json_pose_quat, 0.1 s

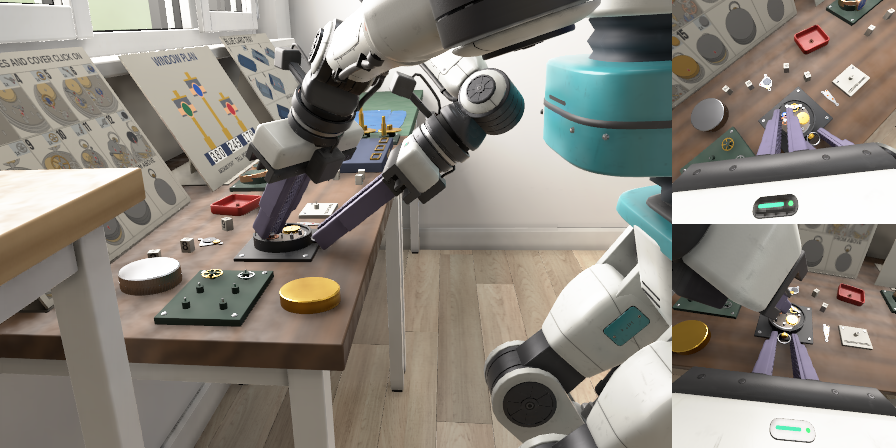R 433 61 19, 79 -5 -62, -7 -100 0, 24. L 505 71 36, 46 -39 -80, -63 -77 2, 10. Base. Camera 337 804 272, 11 -95 -31, -99 -9 -6
{"right": {"position": [0.433, 0.061, 0.019], "rotation": [0.015, 0.898, -0.031, 0.438], "gripper": 0.024}, "left": {"position": [0.505, 0.071, 0.036], "rotation": [0.116, 0.894, -0.315, 0.298], "gripper": 0.010}, "base": [0.000, 0.000, 0.000]}

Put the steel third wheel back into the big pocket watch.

{"right": {"rotation": [0.014, 0.898, -0.032, 0.438], "gripper": 0.014}, "left": {"position": [0.505, 0.071, 0.042]}}
